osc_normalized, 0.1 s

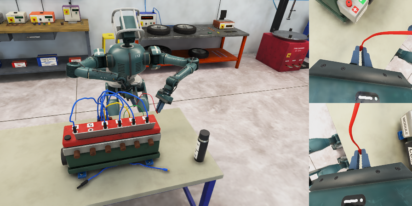R 415 -24 156, 3 36 -93, 99 -11 -1, 9. L 504 119 142, 21 -45 -87, -91 -42 0, 9. Base. Camera 1606 -260 954, -80 25 -54, 27 96 5

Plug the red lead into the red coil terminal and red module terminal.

[0.024, -0.015, 0.022, 0.056, -0.020, -0.104, 1.00, 0.025, -0.035, 0.022, -0.056, -0.031, 0.039, 1.00, 0.000, 0.000, 0.000]
